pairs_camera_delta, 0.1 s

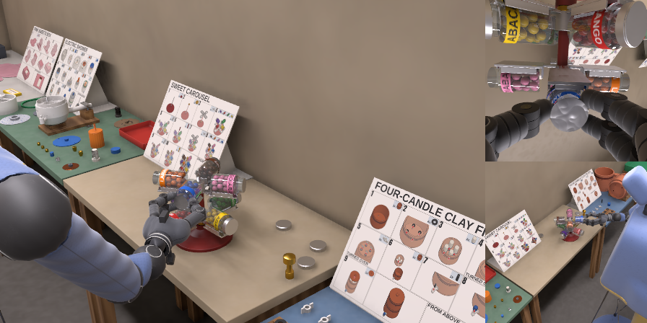R -153 106 1543, 19 -43 88, -98 -4 19, 29, tips 0 -25 176, 15 25 178, -15 27 178. Base. Camera 899, -5 -91 -41

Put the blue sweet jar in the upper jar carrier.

position x=+1 y=+2 z=+3 rotation rx=+0.0 ry=+0.1 rz=+0.1 grip=-15 thumb thumb_x=+0 thumb_y=+20 thumb_z=-7 index index_x=+0 index_y=-19 index_z=-7 middle middle_x=+0 middle_y=-20 middle_z=-8 | base forward=+0 left=+0 turn_left=+0.0
